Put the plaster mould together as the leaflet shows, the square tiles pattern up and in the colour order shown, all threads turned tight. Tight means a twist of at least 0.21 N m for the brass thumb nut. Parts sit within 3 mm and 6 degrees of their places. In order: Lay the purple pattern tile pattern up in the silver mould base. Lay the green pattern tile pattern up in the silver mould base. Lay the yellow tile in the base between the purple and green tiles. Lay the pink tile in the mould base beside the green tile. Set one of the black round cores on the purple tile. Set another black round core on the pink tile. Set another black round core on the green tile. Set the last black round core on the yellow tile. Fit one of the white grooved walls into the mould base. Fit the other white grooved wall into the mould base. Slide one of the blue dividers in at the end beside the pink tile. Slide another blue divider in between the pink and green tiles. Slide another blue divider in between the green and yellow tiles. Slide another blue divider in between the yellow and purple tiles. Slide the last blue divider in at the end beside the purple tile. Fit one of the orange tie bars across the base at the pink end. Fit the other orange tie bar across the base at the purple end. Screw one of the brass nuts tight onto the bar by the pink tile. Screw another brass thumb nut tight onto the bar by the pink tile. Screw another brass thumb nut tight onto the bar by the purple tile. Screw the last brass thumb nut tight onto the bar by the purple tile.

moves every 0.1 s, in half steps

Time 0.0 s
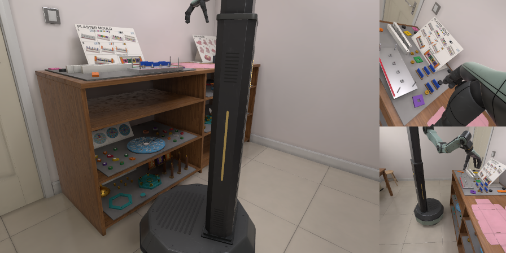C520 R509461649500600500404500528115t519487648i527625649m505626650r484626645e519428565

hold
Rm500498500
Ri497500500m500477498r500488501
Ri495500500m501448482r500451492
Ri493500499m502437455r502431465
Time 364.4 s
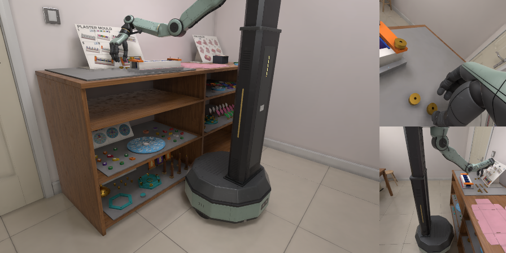C520 R386523623500600500447500415036t519529649i531584650m508584650r486549580e478475623

hold
hold
R500500500502500501500
R500500500
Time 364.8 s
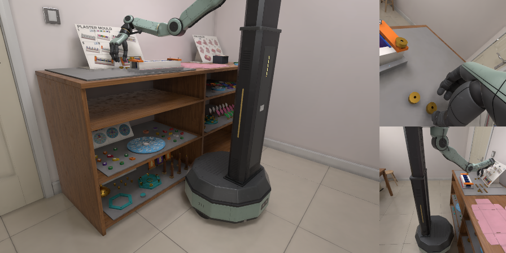C520 R385523623499600501448500415036t519529649i531584650m508584650r486549580e478474623

hold
R500506500
R500516500498498499500
R501524498
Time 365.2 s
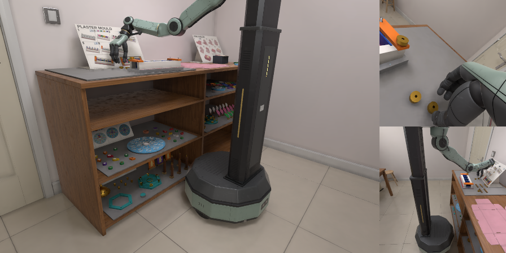C520 R385526623500600500448500414036t519529649i531584650m508584650r486549580e478473623

R503530499500498500500
R503532499
R500526500
R500520500
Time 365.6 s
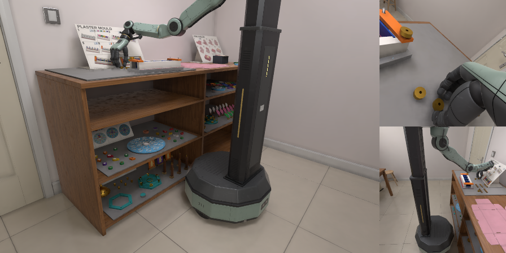C520 R386532623500600500449500414036t519529649i531584650m508584650r486549580e478474623

R500514500500500500500
R500508500
R500502500
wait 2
Rm501499500
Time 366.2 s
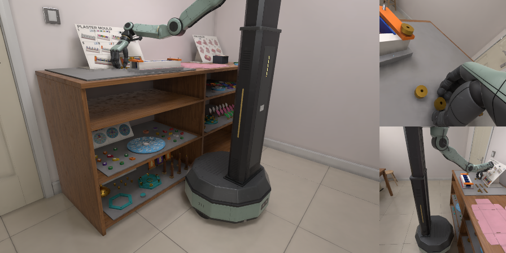C520 R386533623500600500449500414036t519529649i531584650m508584650r486549580e478473623

Rt500504500i500496500m501495500
Ri500495500m500494500
Rt500504500i500495500m500494500
Rt500504500i500495500m500494500
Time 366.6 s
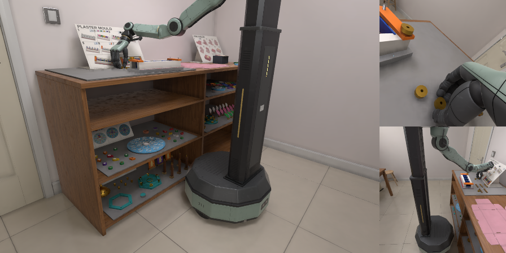C520 R386533623500600500449500414026t519533648i531578650m508577650r486549580e478473623

Ri500495500m500494500
Rt500504500i500495500m500494500
Rt500499500i500495500m500499499
Rt500504499i500499499m500497498
